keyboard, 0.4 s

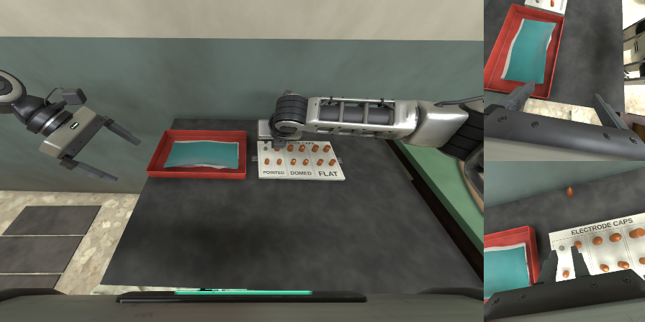R 99 377 382, 0 86 51, 100 0 -1, 27. L -296 314 253, 57 82 -3, -6 0 -100, 109. Base. Head 0 52. Camera 459, 0 79 61, 100 0 0

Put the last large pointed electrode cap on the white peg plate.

R> d22 f1 w80 q2 z5
